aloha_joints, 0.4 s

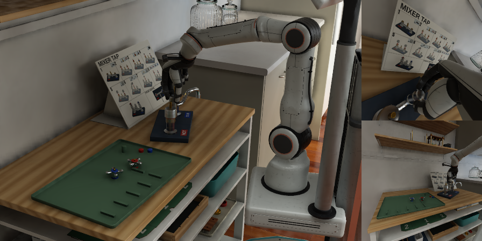R joints 23 -6 113 -37 50 27, 528 -250 138, -2 0 -100, 64 -77 -1, 32, tips 21 40 177, 34 93 178, 9 93 178, -14 57 88, -32 57 78. Torso joints 296. Base. Camera 106 1601 857, 19 -90 -40, -98 -21 1
[0.408, -0.107, 1.972, -0.654, 0.872, 0.472, 0.23, 0.021, 0.040, 0.177, 0.034, 0.093, 0.178, 0.009, 0.093, 0.178, -0.014, 0.057, 0.088, -0.032, 0.057, 0.078, 0.296, 0.000, 0.000, 0.000]

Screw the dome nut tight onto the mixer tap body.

[0.544, -0.120, 1.984, -0.143, 0.744, -0.279, 0.23, 0.021, 0.040, 0.177, 0.034, 0.093, 0.178, 0.009, 0.093, 0.178, -0.014, 0.057, 0.092, -0.030, 0.056, 0.083, 0.296, 0.000, 0.000, 0.000]
